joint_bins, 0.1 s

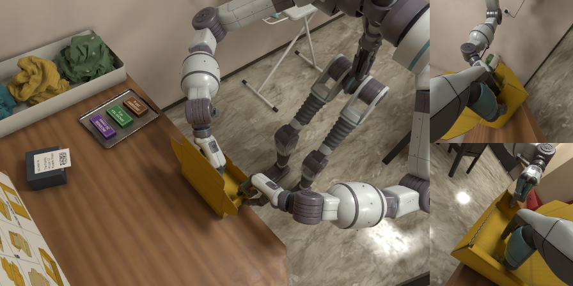R joints 66 39 -62 98 71 -53 -52, 695 -57 804, 30 0 -95, 0 100 0, 29, tips 22 24 153, 22 92 155, 9 55 93. L joints 41 37 -28 102 86 -59 -82, 661 103 837, 40 -32 -86, 14 95 -29, 1, tips 22 -44 152, 24 -76 155, 9 -56 78. Torso joints 495. Base. Camera 1148 366 1895, -43 -38 -82, -76 64 10

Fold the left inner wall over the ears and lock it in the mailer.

129 128 129 129 129 127 131 46 128 128 128 128 128 128 128 128 128 126 127 131 124 138 126 118 0 128 128 128 128 129 128 128 128 128 128 128 128 128
